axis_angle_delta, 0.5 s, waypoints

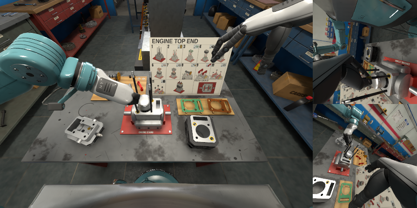R 433 -218 327, 0 0 -100, 50 87 0, 96, tips 15 -12 123, 21 106 124, 4 106 125. L 400 79 215, 51 -21 -84, 37 93 -1, 1, tips 15 -35 124, 16 -56 125, 7 -45 63. Base. Head 0 55. Camera 181 0 494, 57 0 -82, 0 -100 0

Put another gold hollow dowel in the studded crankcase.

right position: 0.0 0.0 0.0; thumb: 0.0 0.0 0.0
left position: -0.1 0.1 -7.2; gripper: 0.0; thumb: 0.1 -0.9 -0.2; index: 0.1 0.8 -0.3; middle: 0.0 0.0 0.0
head: -0.1 0.1
